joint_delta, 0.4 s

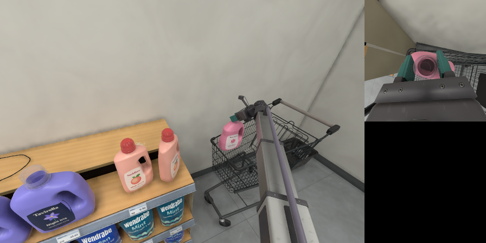R joints 6 210 210 43 -70 110, 941 28 995, 40 61 -69, 83 -55 0, 49. Torso joints 652. Base. Camera 44 188 1550, 80 17 -57, 21 -98 0

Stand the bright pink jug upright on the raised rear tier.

R500500500500500501490 T549
